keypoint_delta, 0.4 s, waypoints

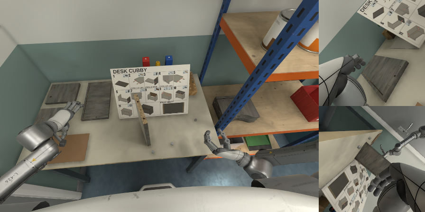R 262 663 289, -25 -5 97, -97 2 -25, 45, tips 14 20 134, 25 82 136, 6 81 135, -11 82 131. L -443 682 359, -14 95 27, -27 23 -94, 104, tips 6 39 115, 25 -143 112, 7 -143 112, -11 -143 108. Base. Head -5 56. Camera 1588, 0 83 56, 100 0 0

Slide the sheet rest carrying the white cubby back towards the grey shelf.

R500500500496500499504500501t500500500i500500500m500500500r500500501 L451544434578480421491541436t500500500m500500500 B500500500
